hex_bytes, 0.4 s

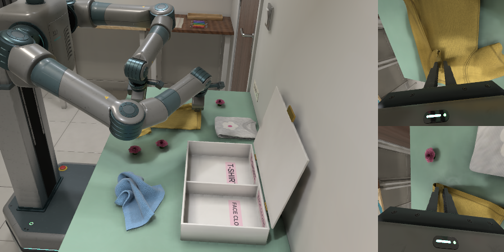R 63 697 1254, 2 79 61, -3 61 -79, 15. L -167 695 1206, 1 90 44, -4 44 -90, 17. Base. Camera 723, 2 54 84, 100 -4 0

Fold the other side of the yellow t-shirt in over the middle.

8028397BC5F57FF811D857F685F7CC6638077FED4A800800800
